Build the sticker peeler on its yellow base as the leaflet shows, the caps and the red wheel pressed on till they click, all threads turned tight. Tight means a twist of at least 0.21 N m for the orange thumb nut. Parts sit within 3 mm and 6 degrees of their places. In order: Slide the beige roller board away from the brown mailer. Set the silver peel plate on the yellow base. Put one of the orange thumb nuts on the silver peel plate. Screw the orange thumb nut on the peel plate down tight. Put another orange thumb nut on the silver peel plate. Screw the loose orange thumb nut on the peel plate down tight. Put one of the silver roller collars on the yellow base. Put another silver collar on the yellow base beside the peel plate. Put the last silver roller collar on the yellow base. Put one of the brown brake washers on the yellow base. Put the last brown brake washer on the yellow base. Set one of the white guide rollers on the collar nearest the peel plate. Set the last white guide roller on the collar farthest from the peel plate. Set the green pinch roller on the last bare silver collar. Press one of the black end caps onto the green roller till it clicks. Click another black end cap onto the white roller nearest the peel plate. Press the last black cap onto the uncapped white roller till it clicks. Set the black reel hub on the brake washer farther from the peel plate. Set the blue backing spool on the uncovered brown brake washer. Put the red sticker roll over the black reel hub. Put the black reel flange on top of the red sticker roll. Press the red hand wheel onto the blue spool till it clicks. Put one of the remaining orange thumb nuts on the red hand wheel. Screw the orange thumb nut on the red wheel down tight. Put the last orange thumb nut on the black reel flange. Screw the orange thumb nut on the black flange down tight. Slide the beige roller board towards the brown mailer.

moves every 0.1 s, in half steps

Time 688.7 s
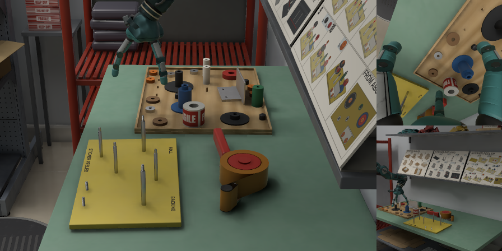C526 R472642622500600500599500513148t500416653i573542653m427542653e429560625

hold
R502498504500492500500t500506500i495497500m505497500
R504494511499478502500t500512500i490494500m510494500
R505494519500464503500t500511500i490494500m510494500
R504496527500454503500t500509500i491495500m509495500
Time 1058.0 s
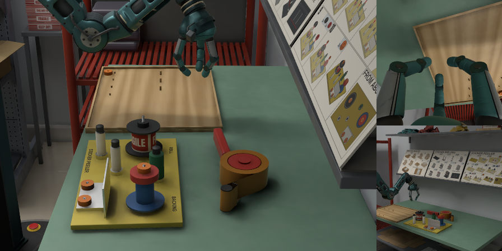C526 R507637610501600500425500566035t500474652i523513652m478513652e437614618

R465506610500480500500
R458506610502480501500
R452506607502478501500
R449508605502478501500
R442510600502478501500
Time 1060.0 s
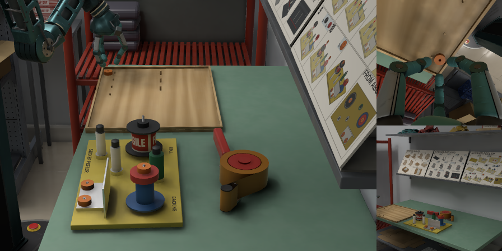C526 R437659689500600500400500497035t500474652i523513652m478513652e395629633

hold
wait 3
R501500498
hold
R501498498
hold
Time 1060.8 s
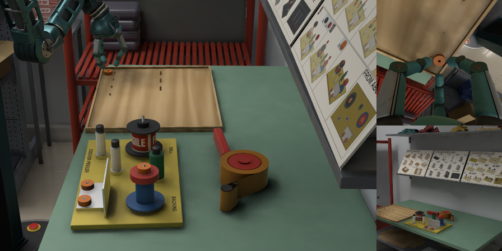C526 R436660689500600500400500496035t500474652i523513652m478513652e394629633

hold
hold
Rt500505500i496498500m505497500
Rt500511500i491495500m509495500
Rt500508500i493496500m507496500
Rt500509496i489494495m511494495
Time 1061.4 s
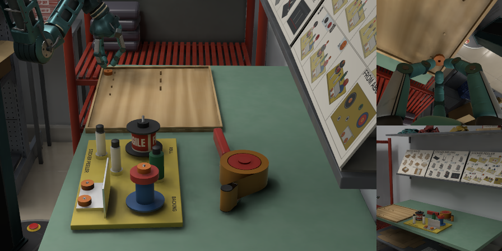C526 R436660689500600500400500496018t500483652i516509652m485509652e394629633

Rt500502500i499499500m502499500
Rt500502499i497498499m503498499
Rt500513494i484491491m516491490
Rt500500501i501501501m500500501
Rt500502500i497498499m503498499
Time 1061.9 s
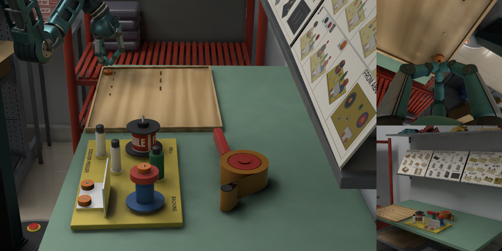C526 R436660689500600500400500496003t500490650i509505649m492504649e394629633

Rt500497502i503502502m498501502
R500506500t500497502i503502503m496503503
R501516498m495503503
R501524498
R501522498
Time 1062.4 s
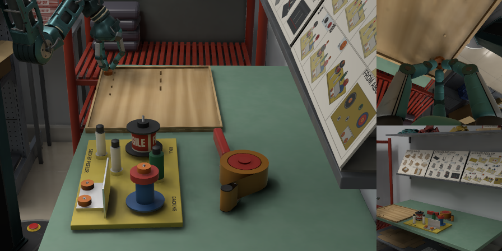C526 R437664689500600500400500496011t500486652i512507653m488507652e394629632

R503514497
R504506488
R509506479
R512506476
R512506476i502501501
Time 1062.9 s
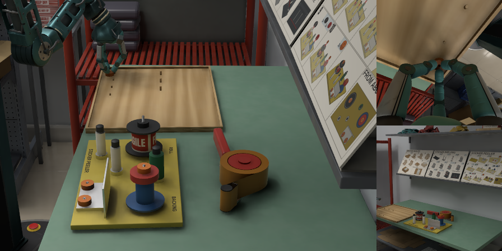C526 R438664686500600501400500496010t500486653i511506652m488507652e394630629

R510506475
R508502481i503502501
R504498488m499501501
R501492496
R500486500
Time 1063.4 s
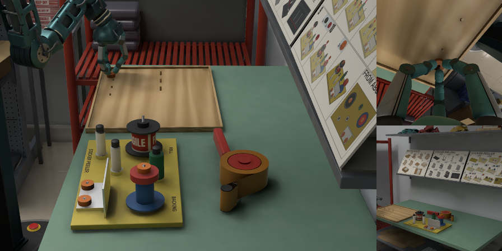C526 R440663682500600500400500496013t500486653i513508653m487507653e393630627

R499484502i499500500
hold
Rm501500500
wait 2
Rt500494500i504502500m496502500
Rt500489500i509505500m491505500
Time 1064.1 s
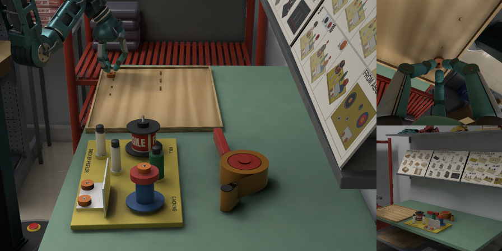C526 R440662683500600500400500496014t500485653i513508653m487507653e394630628

Rt500487500i511507500m488507500
Rm491505500
hold
hold
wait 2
R502506501
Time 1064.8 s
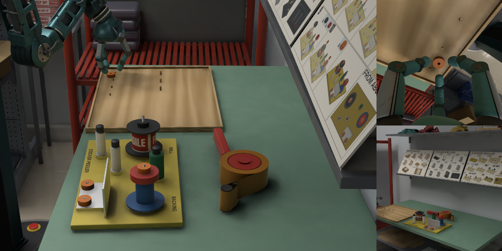C526 R440662683500600500400500496040t500472653i524514653m476514653e394630628

R501518506
R499526504
R499524504
R500516500
R500508500
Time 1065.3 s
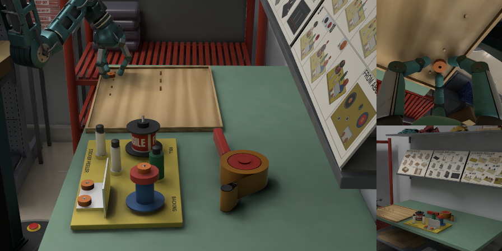C526 R440667684500600500400500496040t500472653i524514653m476514653e393630627

hold
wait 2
Rt500503500i498499500m503498500
Rt500506500i496497500m505497500
hold
Rt500506500i496497500m505497500
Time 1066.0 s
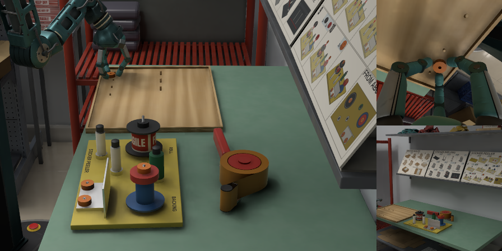C526 R439667684500600500400500496031t500477653i521512652m479512653e393630627

Rt500505500i496497500m505497500
Rt500505500i496497500m505497500
Rt500501499i499499499m501499499
Rt500504498i495497497m505497497
Rt500507496i491495495m509495495
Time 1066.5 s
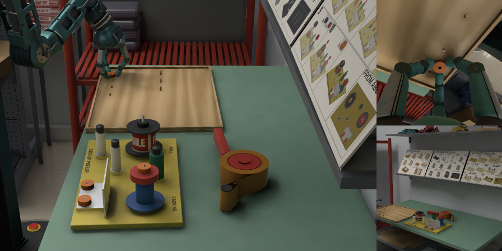C526 R440667684500600500400500496025t500480652i519511652m483510652e393630627

Rt500507497i491495496
R500496500
R501474498
R508446496500502500500
R528426484500508500500
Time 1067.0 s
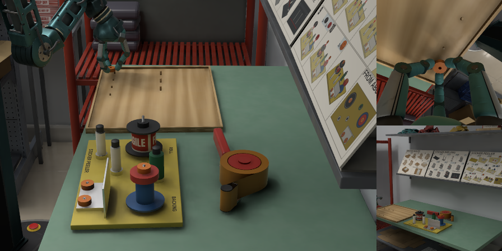C526 R441660683500600500400500498024t500481652i519511652m483510652e394630628

R548418469500516500500
R565428455500524500500
R574440444500528500500
R577452434499530502500
R578460426497530500500
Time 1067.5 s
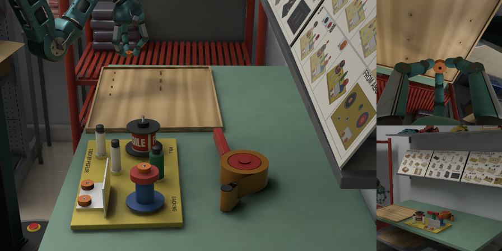C526 R458644669499600501402499520024t500481652i519511652m483510652e404627634

R573468420498530499500
R568472416498530499500
R565474411498532499500
R560478407498532499500
R554482402498532499500
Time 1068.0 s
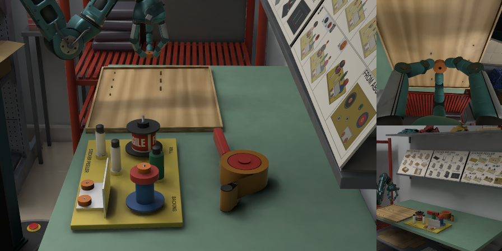C526 R473638649500600501410500544024t500481652i519511652m483510652e416624631

R548486400500530500500
R540486396500530500500
R534488394498530499500
R528490392497530500500
R524490391497530500500
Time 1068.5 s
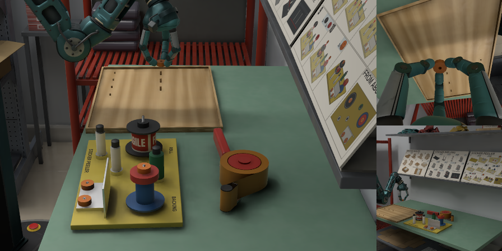C526 R483634622500600501425499566024t500481652i519511652m483510652e424622622

R517492390498530499500
R510494389498530499500
R502496389500530500500
R497496387500530500500
R490498389498530499500
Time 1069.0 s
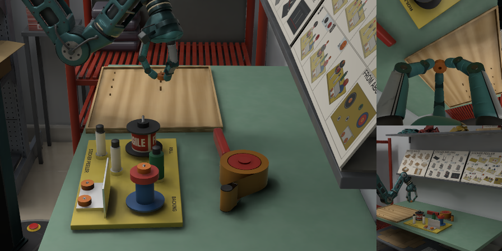C526 R485633590500600501448499585024t500481652i519511652m483510652e428621610

R484498389497530500500
R477500389497530500500
R472502392497528500500
R466506395500528500500
R463512403500526500500
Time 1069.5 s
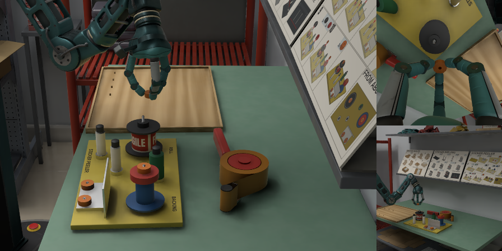C526 R479633565500600501469499595024t500481652i519511652m483510652e427620598

R472526433500518500500
R484534466497510500500
R495526491
hold
hold
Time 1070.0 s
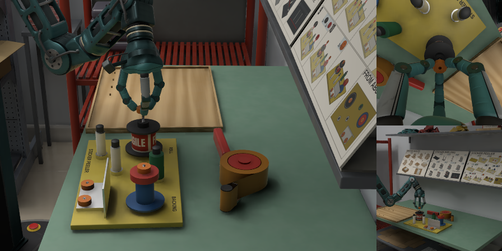C526 R475639556500600500478500597024t500481652i519511652m483510652e423621595

hold
R501510498
R501520498
R502526501
R502524501
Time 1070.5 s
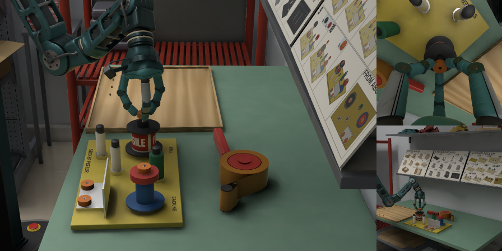C526 R475643556500600500477500597024t500481652i519511652m483510652e422622596

R500516500
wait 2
Rt500504499i494496498m506497498
Rt500501499i498499499m502499499
Rt500499500i501500500m499500500
R500502500t500499500i501501500
Rt500498500i502501500m499501500
Rt500497500i502501500m498501500
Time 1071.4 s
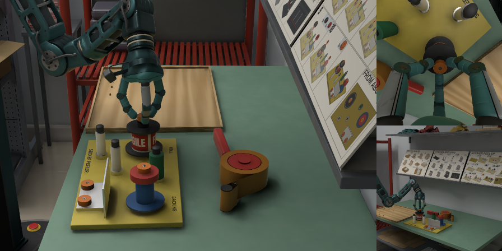C526 R475644556500600500477500597028t500479652i521512652m481511652e421623596

R500500500i502501500m498501500
Rt500497500i501500500m498501500
R501500498
R508502491m499501500
R514504486t500499500
R516504500
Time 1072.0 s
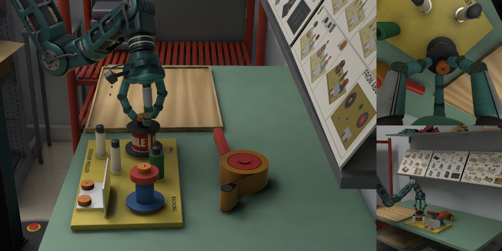C526 R476645554500600500477500597034t500475652i524514653m479512652e422622595

R515502520
R524500524i496498499
R536500519i494497498
R543500504i493496498
R535500498i490494497
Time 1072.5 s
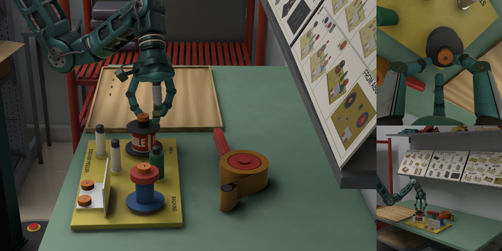C526 R482645558499600500478500597039t500475652i530517654m479512652e425620596

R499500520i487493497
R459502544i488493496
R458502533i496497499
R480498499i502501501
R492498475i504502501
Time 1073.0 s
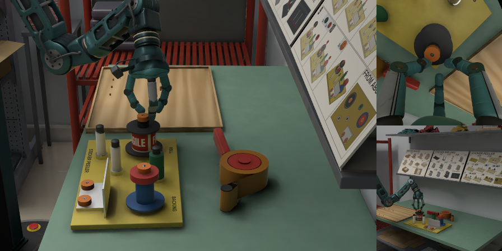C526 R478645563501600500477500597030t500475652i518510651m479512652e422623599

R485500467i504502501
R470500473
R463500483
R488500477t500501500
R517500470
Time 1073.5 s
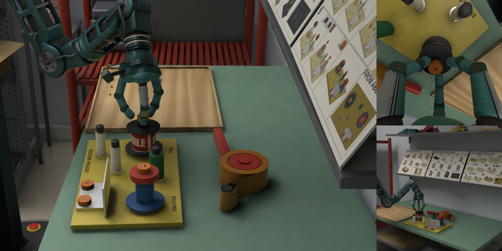C526 R474645557500600500477500597035t500472653i522512652m479512652e419623597

R530500488
R524500512
R525500523
R535500518i495497499
R540500504i492496498
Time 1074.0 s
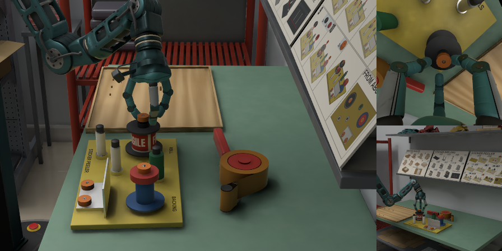C526 R480645558499600500477500597039t500475653i529517654m479512652e424621596

R535500498i490494497
R499500520i487493496
R461500545i487493496
R458500533i495497498
R480498499i502501501
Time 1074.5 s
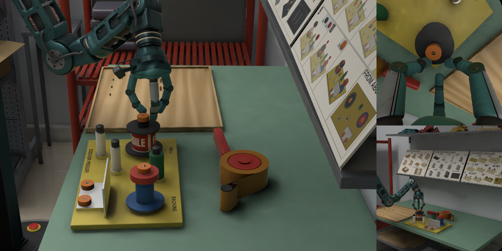C526 R478645564500600500478500597030t500475653i517510651m479512652e422623600

R492500475i504502502
R485502467
R470500473
R464500481i501501500
R488500477
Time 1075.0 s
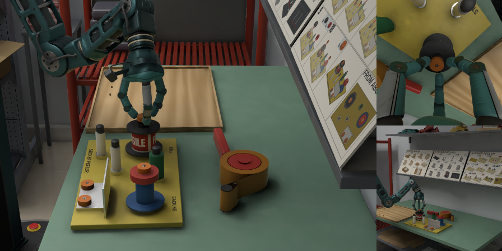C526 R475645558500600500477500597035t500472653i521512653m479512652e419623597

R517500470
R530500488
R524502512
R525500523
R535498518i495497499
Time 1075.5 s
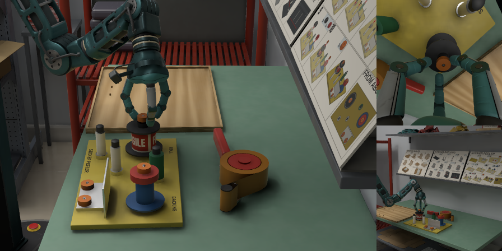C526 R478645557499600500477500597038t500474653i527516654m479512652e423621596

R540500504i493496498
R537500499i490494497
R501500521i487492496
R461500545i487492496
R455502533i495497498
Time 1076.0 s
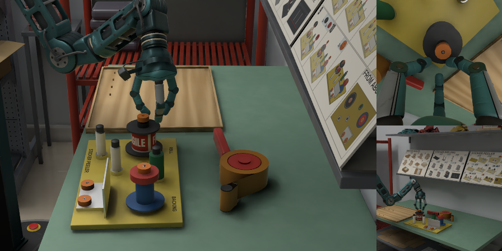C526 R481645562500600500478500597032t500474653i519511651m479512652e423622599

R477498500i502501501
R492498475i504502501
R485500467i504502501
R471500472
R462500480
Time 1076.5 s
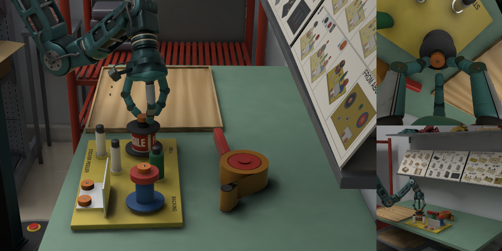C526 R476645559500600500477500597034t500473653i521512652m479512652e420623598

R486500476
R518500471t500503499
R533500488
R526502513
R525500523
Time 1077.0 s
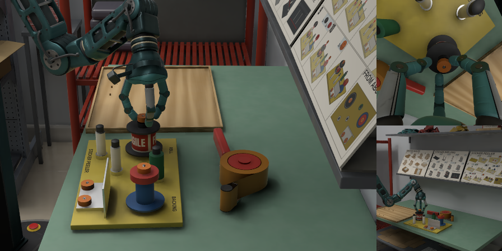C526 R477645556499600500477500597037t500475652i527515653m479512652e422622596

R533498516i494497499
R542498503i493496498
R535500498i490494497
R499500520i487493497
R461502545i488493496
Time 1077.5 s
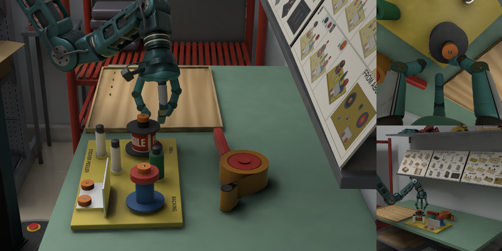C526 R483645559500600500478500597034t500475652i522513653m479512652e426620597

R457502534i496497499
R479498501i502501500
R492498475i504502501
R484500466t500499500
R471500472i502501501
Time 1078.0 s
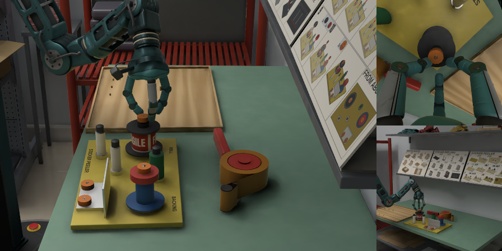C526 R478645560501600500477500597033t500475652i521512652m479512652e421623598

R461500481
R479500488t500501500
R503500487
R516500490t500503500
Rt500501500
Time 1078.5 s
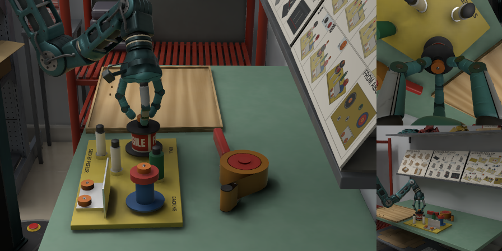C526 R475645556500600500477500597034t500474653i522513652m479512652e420623596

hold
hold
hold
hold
R509500489
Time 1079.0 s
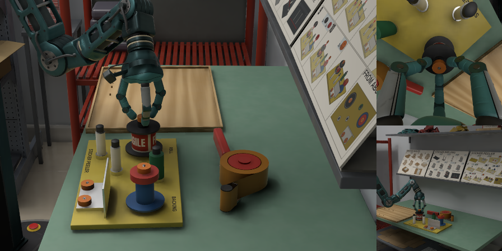C526 R475645556500600500477500597034t500475653i522513652m479512652e420623596

R515500481
R515500497
R515500517
R524500524
R535500518i494497498
